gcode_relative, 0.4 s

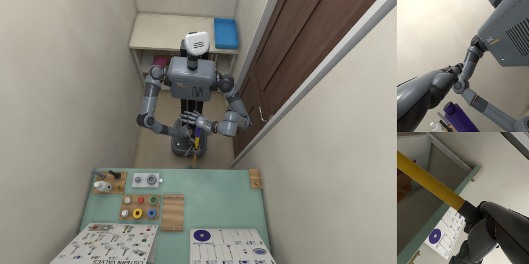R 476 68 874, 99 -13 0, 13 99 0, 32, tips 17 -10 123, 24 39 67, 6 39 66, -13 36 60. L 378 59 1186, -14 -45 -88, 27 84 -47, 28, tips 58 -103 74, 33 -143 97, 6 -153 101, -22 -144 97. Base. Camera 848 65 2051, -44 1 -90, -9 99 6

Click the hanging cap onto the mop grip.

T1 G91 G1 X0.0 Y0.0 Z0.0 A0.0 B0.0 C0.0 S34.7
T2 G91 G1 X0.5 Y0.0 Z-11.8 A0.0 B0.0 C0.0 S28.4
